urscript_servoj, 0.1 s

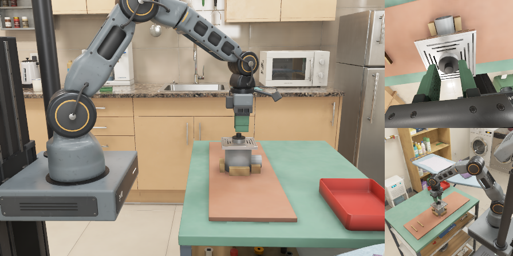R joints -22 28 96 0 57 23, 503 176 150, 0 0 -100, -2 -100 0, 32. Torso joints 530. Base. Camera 387 -820 399, -3 97 -25, 100 3 -1
servoj([-0.3786, 0.4811, 1.6766, -0.0011, 0.9883, 0.3992])
rq_move(167)
set_torso([0.530])
set_base([0.000, 0.000, 0.0000])

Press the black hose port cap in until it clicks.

servoj([-0.3956, 0.3720, 1.7109, -0.0011, 1.0634, 0.4159])
set_base([0.000, 0.000, 0.0003])
